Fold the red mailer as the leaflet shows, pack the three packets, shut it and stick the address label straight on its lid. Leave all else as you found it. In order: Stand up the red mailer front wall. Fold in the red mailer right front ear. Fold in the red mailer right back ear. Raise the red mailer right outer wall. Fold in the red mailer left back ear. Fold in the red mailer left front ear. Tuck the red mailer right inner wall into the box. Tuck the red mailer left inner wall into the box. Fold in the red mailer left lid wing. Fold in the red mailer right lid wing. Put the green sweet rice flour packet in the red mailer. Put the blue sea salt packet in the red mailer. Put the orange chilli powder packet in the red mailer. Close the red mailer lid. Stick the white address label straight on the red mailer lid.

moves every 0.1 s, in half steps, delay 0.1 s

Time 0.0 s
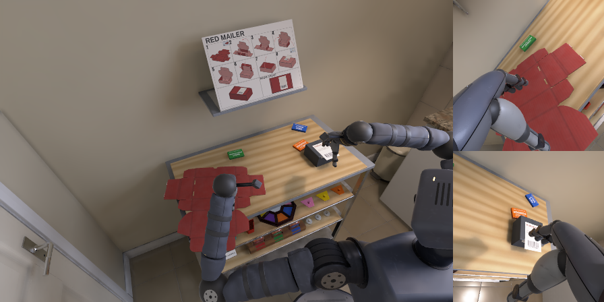C545 R593680419500600500499500600096t515488623i521606624m504606625r487607622l472604602e674647388 L491696384500600500502500400096t515512623i521394624m504394625r487393622l472396602e477701303

hold
R500496500 L500496500
R500484500e500484500 L500484500e500484500
R500468500e500468500 L500468500e500468500
R501456499e500458500 L501454499e500456500
R501448499e499452499 L501446499e497450503
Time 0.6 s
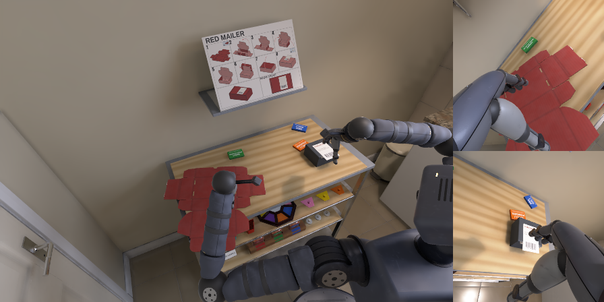C545 R593676419500600500499500600096t515488623i521606624m504606625r487607622l472604602e674644388 L491691384500600500502500400096t515512623i521394624m504394625r487393622l472396602e477697303

R501448499e499452499 L501448499e498452504
R500454500e500456500 L500456500e500458500
R500458500e500458500 L500458500e500458500
R500460500e500458500 L500460500e500458500
R500460500e500458500 L500460500e500460500
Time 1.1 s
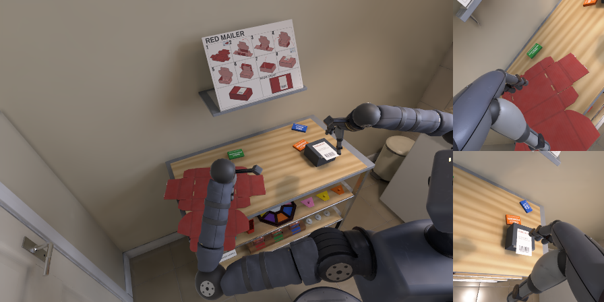C545 R593664419500600500498500600096t515488623i521606624m504606625r487607622l472604602e673632388 L491680384500600500501500400096t515512623i521394624m504394625r487393622l472396602e476685303

R500460500e500460500 L500460500e501460499
R501458499e500458500 L500458500e500458500
R501462499e501460501 L500462500e501462499
R501472501e503466503 L501472499e503470495
hold
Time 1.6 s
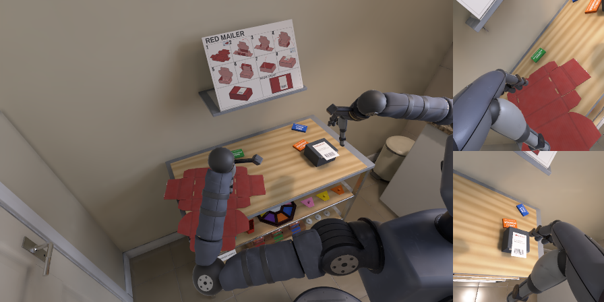C545 R593652418500600500499500600096t515488623i521606624m504606625r487607622l472604602e674621388 L491668384500600500502500400096t515512623i521394624m504394625r487393622l472396602e477674303

hold
R500500500
hold
L500498500
hold
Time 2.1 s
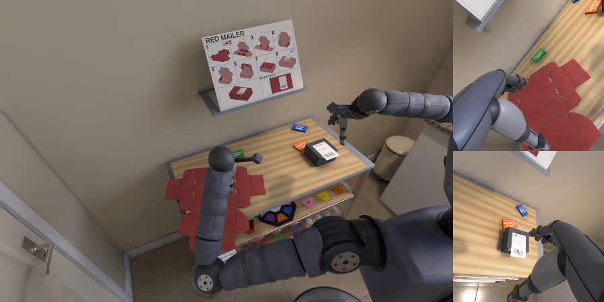C545 R593652419500600500499500600096t515488623i521606624m504606625r487607622l472604602e674619388 L491668384500600500502500400096t515512623i521394624m504394625r487393622l472396602e477672303

Ri499500500m500493500r500499500
Ri497500500m500467494r500480501l501492504
Ri495500500m501445473r501448487l503463506
Ri495500500m502451457r502438457l507439486
Rm502474462r502460448l506448460
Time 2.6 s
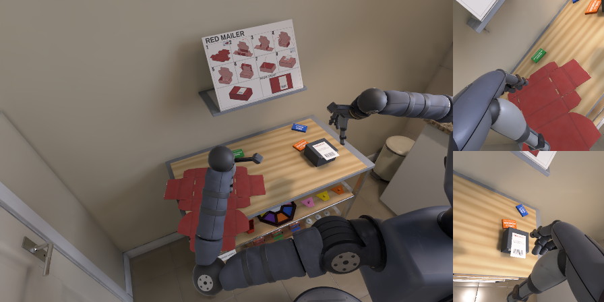C545 R593652419500600500499500600078t515488623i517605624m505558608r488565615l474577609e674619388 L491667384500600500502500400096t515512623i521394624m504394625r487393622l472396602e477672303

Rr502488462l504475456
Rm501497492r501499488l500497472
Rm500499494r500500498l500500492
Rm500500496r500500498l501500498
Rr500500498l501500498
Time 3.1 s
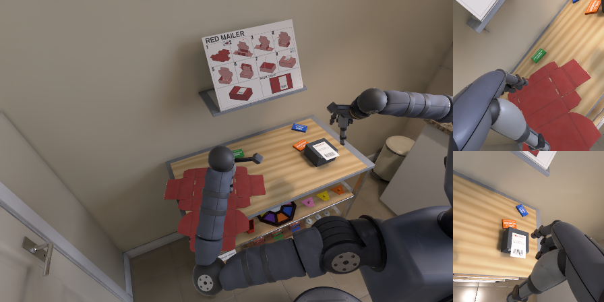C545 R594652419500600500499500600071t515488623i515605624m506543575r490540569l479538562e674619388 L491667384500600500502500400096t515512623i521394624m504394625r487393622l472396602e477672303

Rr500500498 Lr500502500
Rr500500498 Li501500500m501500500r500520501l501508504
Li502500500r501551487l503537506
Li502500500m502500500r502561457l507561486
Lr502540448l506552460
Lr502513464l504525456
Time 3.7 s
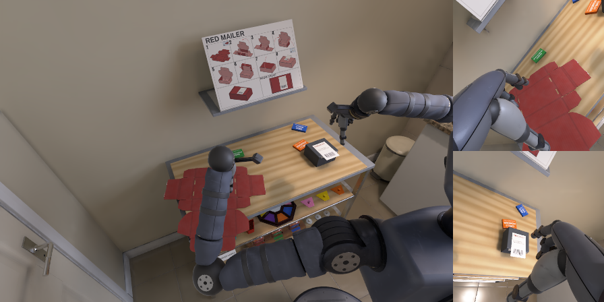C545 R594652419500600500498500600071t515488623i515605624m506543574r490540566l479539560e674619388 L491667384500600500502500400096t515512623i523395624m505394625r488447605l475437607e477672303

Lr501501488l500503472
Lr500500498l500500492
Lr500500496l500499496
Rt500505502i500489502 L511504506500502500500t500495501i500509501m500506500
Rt500512501i500483498 L542518524499510501500t500488501i500515501m500512500
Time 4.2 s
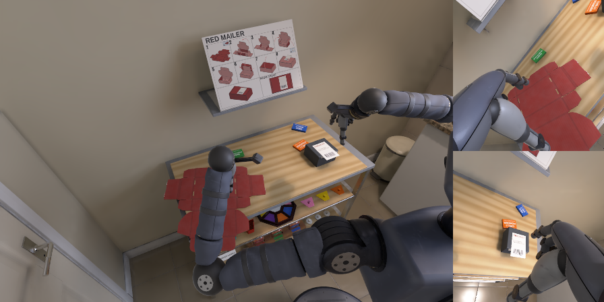C545 R594651419500600500498500600071t515488623i515605624m506543574r490540566l479539560e674619388 L491667384500600500502500400096t515512623i523394624m506394625r490460569l479462562e477672303

Ri500485496 L573532540496518501500t500488501i501513500m500512500
Rt500511499i500487487 L585538548496520501500t500487500i501511500m500512500
Rt500510494i501488485 L588540551496522501500t500488500i500512500m500512500
Rt500512487i501491489 L586540549497522500500t500487500i500513500m500512500
Rt501511484i501497495 L585540548497520500500t500488500i500512500m500512500
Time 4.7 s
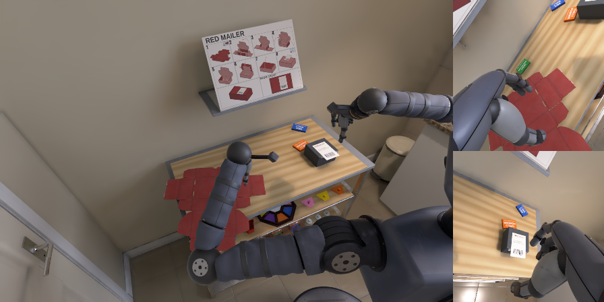C545 R594652419500600500499500600041t515505623i515579612m506543574r490540566l479539560e674619388 L509675394498600497487496401066t515494624i524415625m506412625r490460566l478461560e474661307

Rt501509489i500502500 L585540548497520500500t500489500i500505500m500512500
Rt499507498i501493498m500500498r500501499l500501499 L586538549499520501500t500491500i500505500m500505500e511374567
Rt500502498i500499500m500501500r500501500l500501500 L588540551499520501500t500498500m500505500e526384584
Rt500502498i501496498m500500499 L589540549497522500500t500497500i500503500m500503500
Rt500496499i500503501m500500501 L586540549497522500500t500496499i500502499m500503499
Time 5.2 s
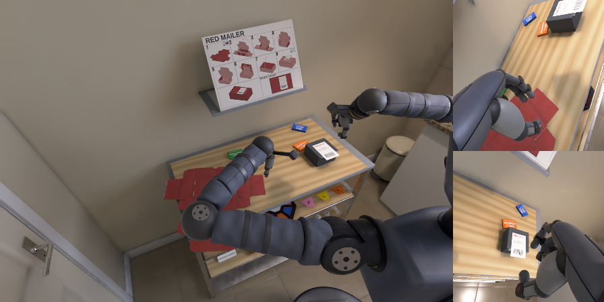C545 R593651418500600500498500600024t516519609i517573607m506544573r490540566l479539559e674619388 L531686406496600494469493405037t515479624i524428625m506426625r490460566l478461560e476630323

Rt500499499 L586538549497522500500t499500500i500501500m500501500
L588538551497520500500t500497500i500502500m500502500
Rt500502499 L588540551497520500500t500501500i500499500m500500501
Rt500501500 L589540549499522499500i500499500
L589538549499522499500t500501500
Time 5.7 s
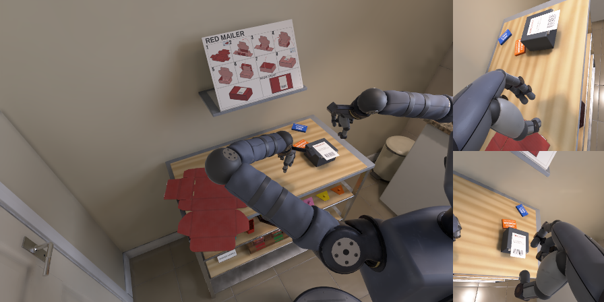C545 R594651419500600500499500600026t516518606i517575608m506544574r490541566l479540560e674619388 L554696419493599490451488414032t515477624i524430625m506430625r490460566l478461560e492615351

L588538551497522500500
L577534544497518500500
L545520524500510500500
L515506508
hold
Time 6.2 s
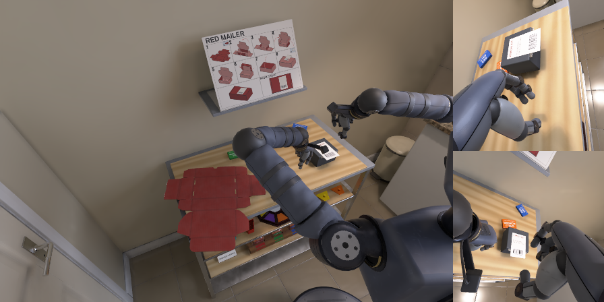C545 R594652419500600500499500600026t516519607i517575608m506544574r490541566l479540560e674619388 L573706430491599489438485423034t515478624i524429625m506429626r490460566l478461560e508618370

hold
hold
hold
hold
R501500499 L500498500
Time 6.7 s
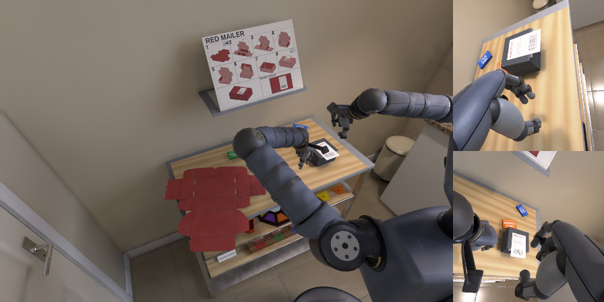C545 R594651419500600500498500600026t516519607i517575608m506544574r490541566l479540560e674619388 L573705430491599489438486423034t515478624i524429625m506429626r490460566l478461560e508618370

R501500499
R500500500
hold
hold
B499500503
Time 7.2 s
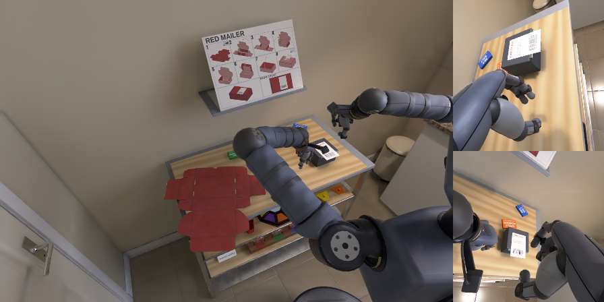C545 R594652419500600500499500600026t516519607i517575608m506544574r490541566l479540560e674619388 L573705430491599489438486423034t515478624i524429625m506429626r490460566l478461560e508618370

B496500510
B492500520
L497498497 B488500530
L496498496 B485499539
R496498496 B481499548
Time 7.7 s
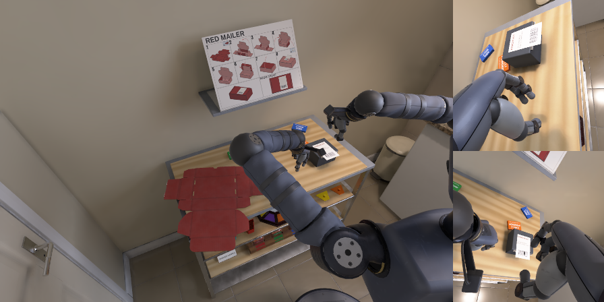C545 R588652415500600500493500600026t516519607i517575608m506544574r490541566l479540560e669619388 L567705425492599489442486420034t515478624i524429625m506429626r490460566l478461560e504618362

B478499555
L499498499 B475499561
B473498568
L500498497 B471498573
R499498496 L499500496 B470498577
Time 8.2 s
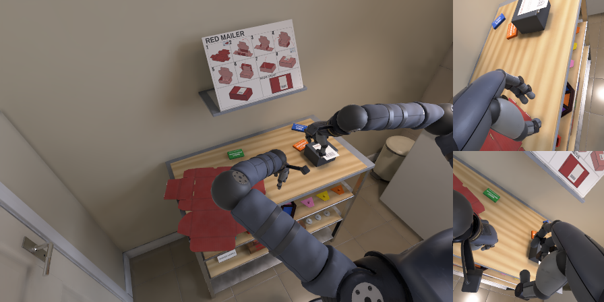C545 R566652398500600500475500597026t516519607i517575608m506544574r490541566l479540560e649619386 L544705404494599488457486411034t515478624i524429625m506429626r490460566l478461560e493618325

B468498579
R501500499 B467497582
L501498499 B467497583
B467497582
B468497579
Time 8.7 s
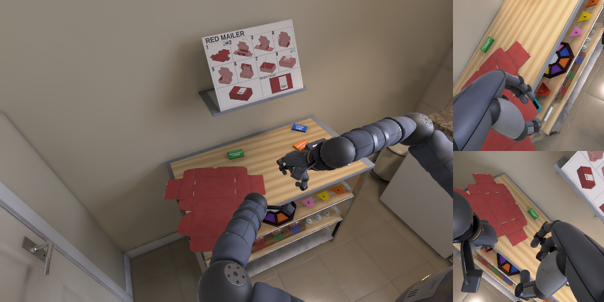C545 R538652359500600500445500584026t516519607i517575608m506544574r490541566l479540560e622619376 L514705357498599486488486402034t515478624i524429625m506429626r490460566l478461560e491618271

B469497577
B470498573
B472498568
B474498564
L503500503 B477498559
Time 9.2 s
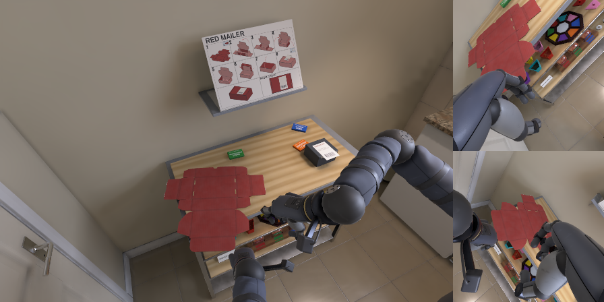C545 R526652323500600500426500567026t516519607i517575608m506544574r490541566l479540560e601619359 L503705315502599487514486402034t515478624i524429625m506429626r490460566l478461560e505618222

R500500503 B480498550
R501500504 B483499542
B486499533
L500500506 B490499525
B494499517
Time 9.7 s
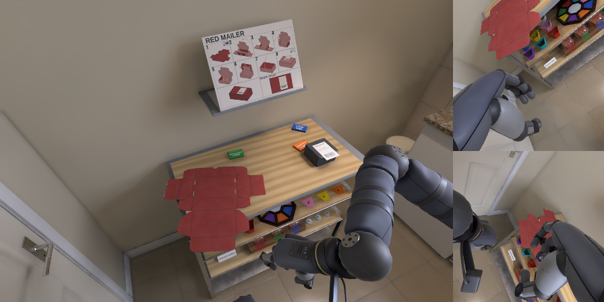C545 R523652293500600500414500550026t516519607i517575608m506544574r490541566l479540560e590619346 L503705281505599487534487407034t515478624i524429625m506429626r490460566l478461560e520618194

R498500504 L498500504
B505499503
B514499501
L498502504 B525499503
R494504505 B534500505
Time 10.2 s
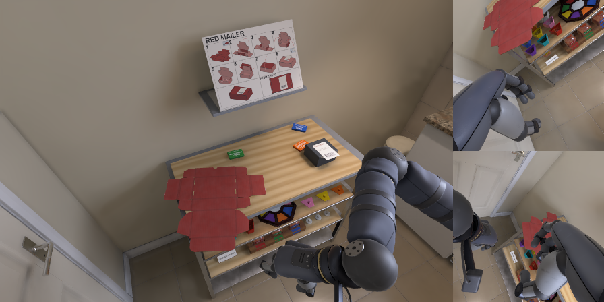C545 R522651291500600500413500549026t516519607i517575608m506544574r490541566l479540560e588619346 L502705279504599487536487408034t515478624i524429625m506429626r490460566l478461560e521618193

B543500507
B551500505
B557500504
B562500504
B565501504
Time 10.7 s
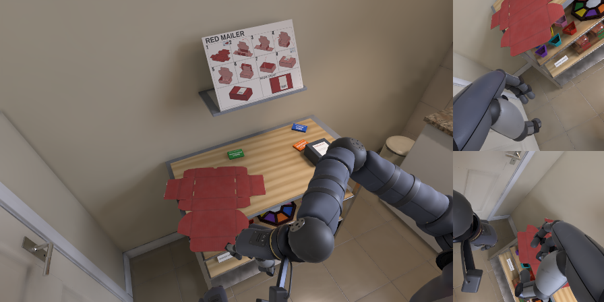C545 R501651302500600500412500548026t516519607i517575608m506544574r490541566l479540560e567619357 L481705290505599487536487408034t515478624i524429625m506429626r490460566l478461560e500618204

B567501504
B568501503
B567501501
B564501501
B559501500
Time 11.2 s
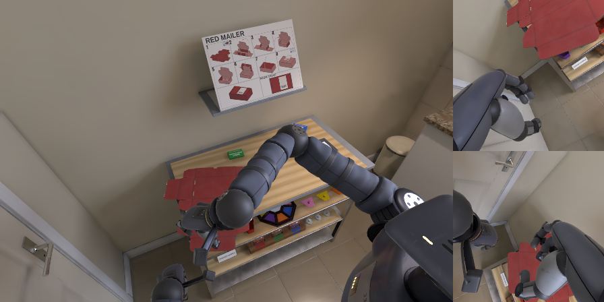C545 R472652317500600500412500548026t516519607i517575608m506544574r490541566l479540560e535619374 L452705305505599487536486408034t515478624i524429625m506429626r490460566l478461560e469618220

B553500499
B546500499
B538500500
B529501501
B519501500
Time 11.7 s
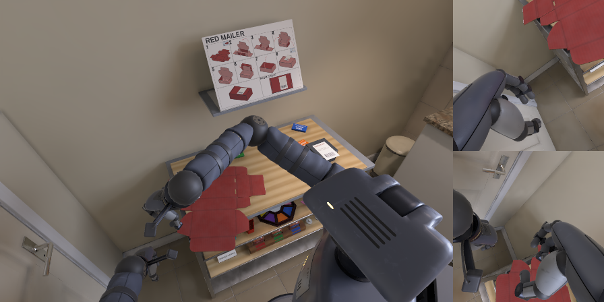C545 R445652332500600500412500548026t516519607i517575608m506544574r490541566l479540560e511619387 L425706320505599487536486408034t515478624i524429625m506429626r490460566l478461560e445618233

B509500498
B502500493
B501500483
B503500470
R500502506 L500502506 B505500458
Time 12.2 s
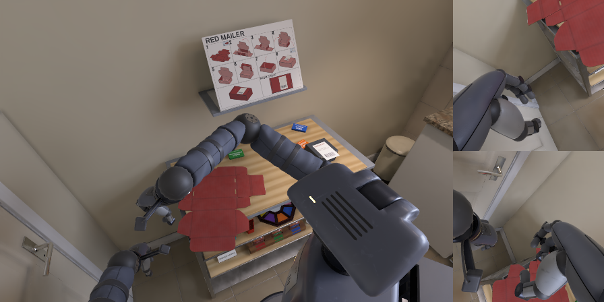C545 R441651336500600500413500549026t516519607i517575608m506544574r490541566l479540560e508619390 L421705323505599487535486407034t515478624i524429625m506429626r490460566l478461560e440618237

B506500449
B508500440
R504498502 B509500432
L504496502 B509500426
B509500423
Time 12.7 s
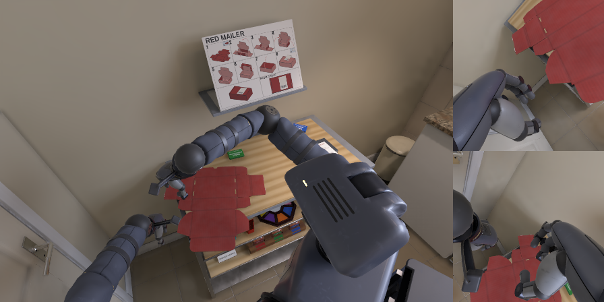C545 R450652361500600500424500565026t516519607i517575608m506544574r490541566l479540560e526619400 L428705353502599487516486402034t515478624i524429625m506429626r490460566l478461560e429618264

L501500501500502500500 B510500422
L500500500 B510500422
B509500424
B509500429
B508500436
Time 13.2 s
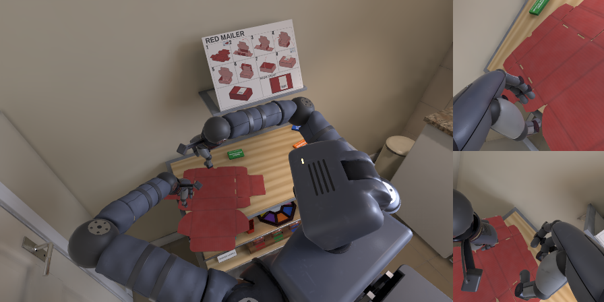C545 R471652392500600500446500584026t516519607i517575608m506544574r490541566l479540560e555619408 L447705390498599486487486402034t515478624i524429625m506429626r490460566l478461560e424618305

B507500445
B506500456
L497500497 B504500468
R497500497 L497500497500498500500 B502500480
R496498496
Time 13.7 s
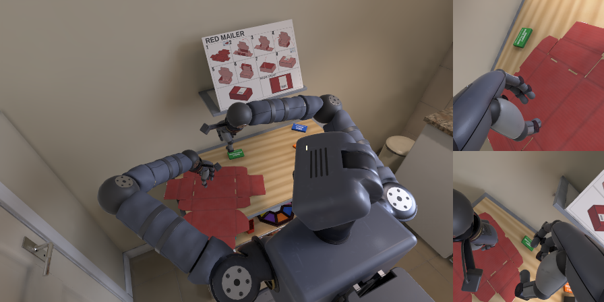C545 R489652409500600500462500593026t516519607i517575608m506544574r490541566l479540560e575619409 L466705412496599487469486406034t515478624i524429625m506429626r490460566l478461560e426618332

L499498496
hold
hold
L500500500
hold
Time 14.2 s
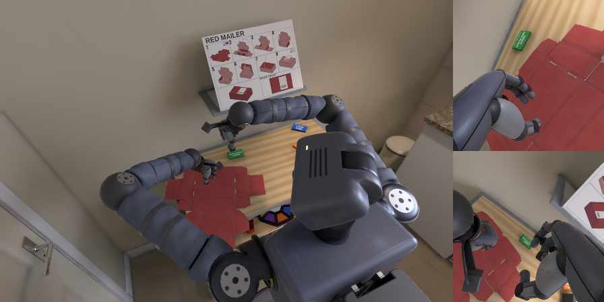C545 R490651409500600500464500593026t516519607i517575608m506544574r490541566l479540560e576619409 L467705412496599487468486406034t515478624i524429625m506429626r490460566l478461560e427618334

hold
hold
R496540525496500504500 L497532497
R491580553492500509500 L495564497
R493600570491500511500 L493580498
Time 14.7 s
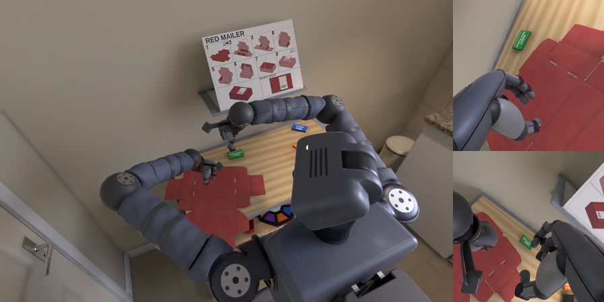C545 R490652409500600500463500593026t516519607i517575608m506544574r490541566l479540560e577621410 L467706412496599487468486406034t515478624i524429625m506429626r490460566l478461560e427619334

R491600572491500511500 L494572500500498500500e508520525
R492598566491500511500 L496546496e507510517
R491594562492500512500 Le505502509
R492594560492502512500
R492596563491502511500
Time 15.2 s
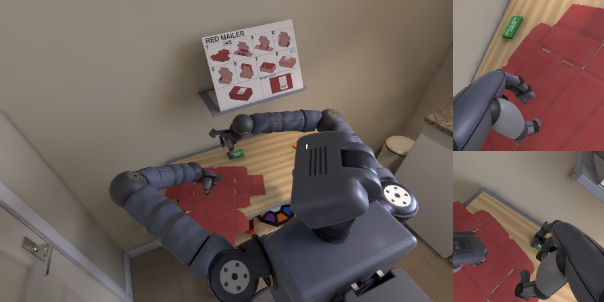C545 R487678427491599491463505593026t516519607i517575608m506544574r490541566l479540560e582639415 L465722411496599487469486406034t515478624i524429625m506429626r490460566l478461560e428623339

R490598565491500511500
R489598566492500512500
R490598565492500512500
R490596565492500512500
R490596565491502511500
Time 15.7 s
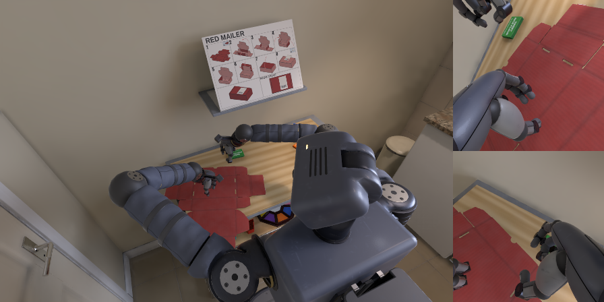C545 R484706445480596482463510592026t516519607i517576608m506544574r490541566l479540560e583656415 L465722411496599487469486406034t515478624i524429625m506429626r490460566l478461560e428623339

R491590559491502511500
R493556538
R496518514
hold
R500496497501500501500
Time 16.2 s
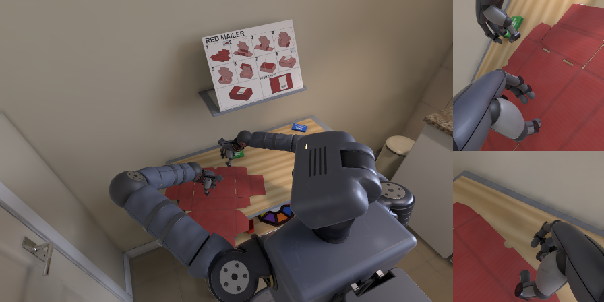C545 R482724457473593476462513592026t516519607i517576608m506544574r490541566l479540560e578666412 L465722411496599487469486406034t515478624i524429625m506429626r490460566l478461560e428623339

hold
hold
hold
R499498499
R497498497
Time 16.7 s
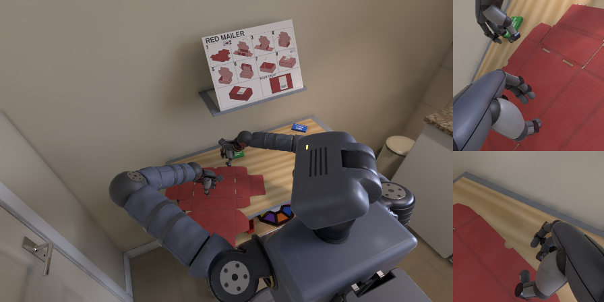C545 R482724457473593476462512592026t516519607i517576608m506544574r490541566l479540560e578666412 L465722411496599487469486406034t515478624i524429625m506429626r490460566l478461560e428623339

hold
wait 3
R500498500
hold
hold
hold
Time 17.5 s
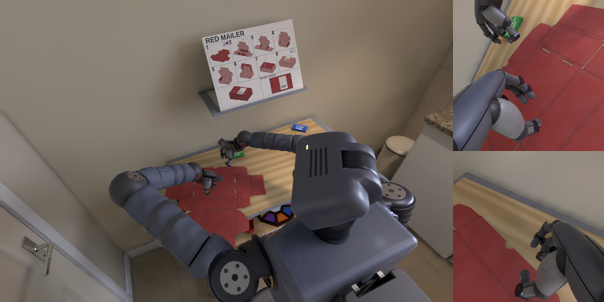C545 R482724456473593477462512592026t516519607i517576608m506544574r490541566l479540560e578666412 L465722411496599487469486406034t515478624i524429625m506429626r490460566l478461560e428623339

R501516499 L501508499
R503528497
R503522497
L500500500
hold
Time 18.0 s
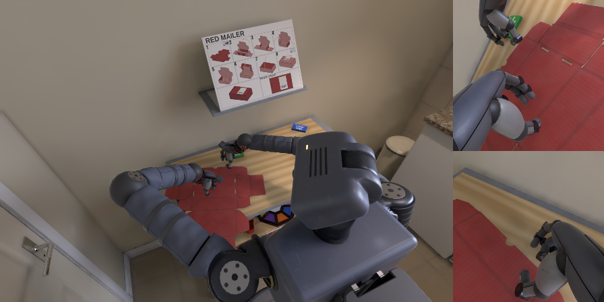C545 R482727456473593477462512592026t516519607i517576608m506544574r490541566l479540560e578668412 L466723411496599487469486406034t515478624i524429625m506429626r490460566l478461560e428623339

R500500500
hold
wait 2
R501500499
hold
hold
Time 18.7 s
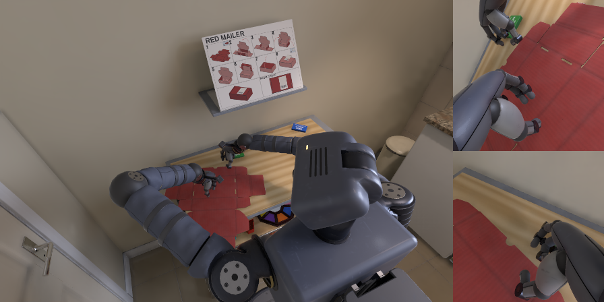C545 R482728456473593477462512592026t516519607i517576608m506544574r490541566l479540560e578668412 L466723411496599487469486406034t515478624i524429625m506429626r490460566l478461560e428623339

L501500499
hold
hold
L487472464
L473446428
L465440409
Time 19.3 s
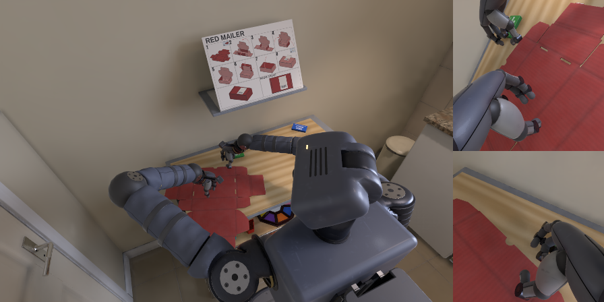C545 R482728456473593476462512592026t516519607i517576608m506544574r490541566l479540560e578668412 L465721408495599487469486406034t515478624i524429625m506429626r490460566l478461560e427622336

L464448401
L462458400
L462464400
L462470397
L464472399
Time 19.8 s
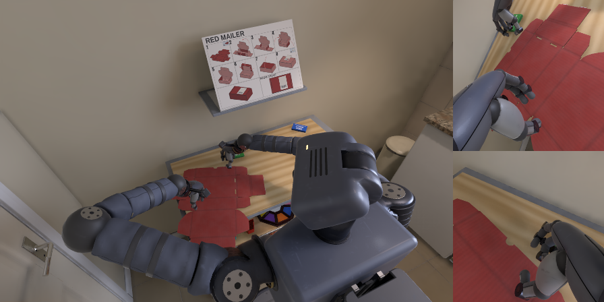C545 R482728456473593476462512592026t516519607i517576608m506544574r490541566l479540560e578668412 L455708383496599488470487406034t515478624i524429625m506429626r490460566l478461560e416618305

L470476415
L477482432
L478486442
L483488454
L493494474
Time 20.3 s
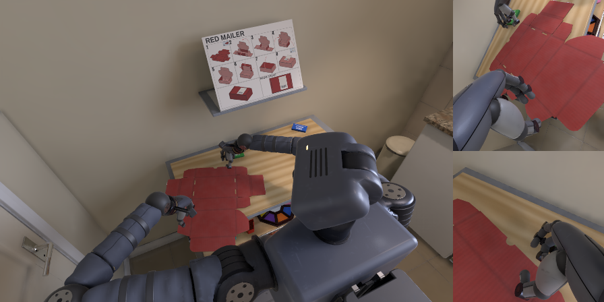C545 R482728456473593476462512592026t516519607i517576608m506544574r490541566l479540560e578668412 L447702362496599488470487406034t515478624i524429625m506429626r490460566l478461560e413638272

hold
hold
hold
hold
L494502500500498500500
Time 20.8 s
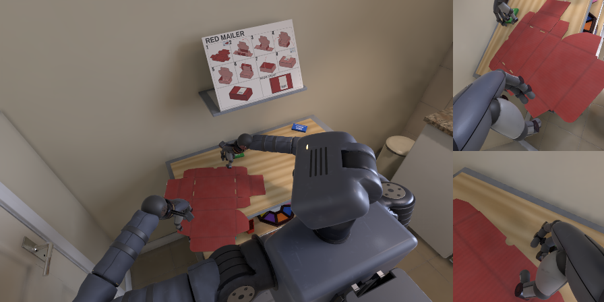C545 R482728456473593476462512592026t516519607i517576608m506544574r490541566l479540560e578668412 L446701359496599487469486406034t515478624i524429625m506429626r490460566l478461560e414648268

L489504502501496499500
L481508506503492497500e505534493
L474514510503488497500e505546493
L469520517503486495500e504554496
L470526521503486495500e507566505
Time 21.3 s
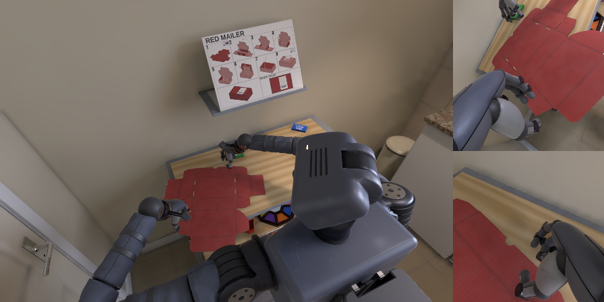C545 R482728456473593477462512592026t516519607i517576608m506544574r490541566l479540560e578668412 L442703360498599488474488404034t515478624i524429625m506429626r490460566l478461560e415654267

L474532525502486493500e509576513
L482538534503486492500e511582525
L493542546502488490500e513586542
L508544557501494492500e515586556
L523542568500498494500e517578573
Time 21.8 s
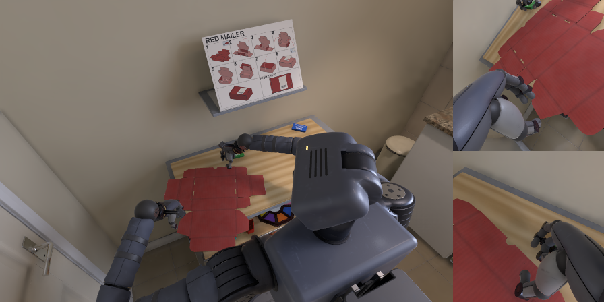C545 R482728456473593477462512592026t516519607i517576608m506544574r490541566l479540560e578668412 L437712369507599490486492401034t515478624i524429625m506429626r490460566l478461560e417674272

L536538577499502496500e517570586
L549528585499506499500e520558598
L558518587499510501500e522544603
L564510585498512504500e523530605
L565502579498514507500e525518601
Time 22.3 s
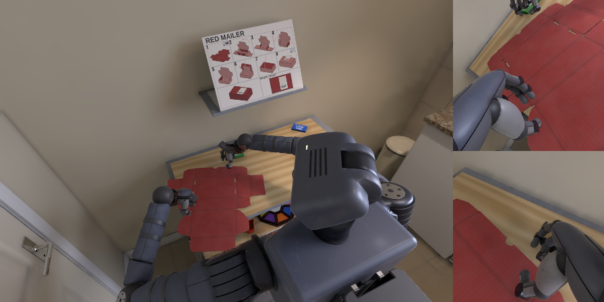C545 R482728456473593477462512592026t516519607i517576608m506544574r490541566l479540560e578668412 L447721389510599488482490402034t515478624i524429625m506429626r490460566l478461560e422691296

L562496570499514511500e524506594
L557490562501512513500e522498582
L548488551499510511500e518494569
L537488539501510510500e516492555
L525492526501506507500e512494535
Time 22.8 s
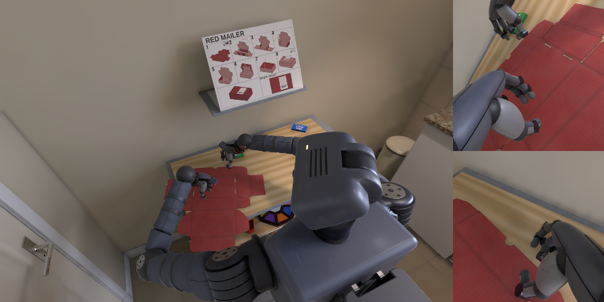C545 R482728456473593477462512592026t516519607i517576608m506544574r490541566l479540560e578668412 L463720407499599486472487405034t515478624i524429625m506429626r490460566l478461560e429692320

L513494512
L505498503501502501500
hold
L500500500
hold
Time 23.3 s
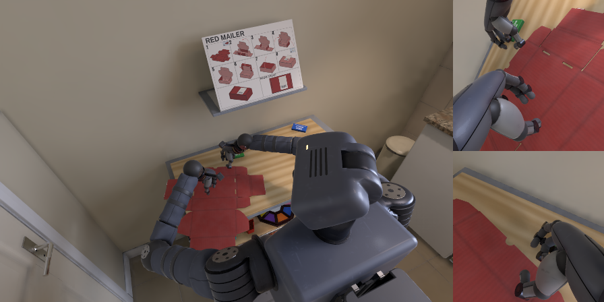C545 R482728456473593477462512592026t516519607i517576608m506544574r490541566l479540560e578668412 L466719411495599487469486406034t515478624i524429625m506429626r490460566l478461560e430692325

L500508500
L500544500
L500576500
L500568497
L501542499
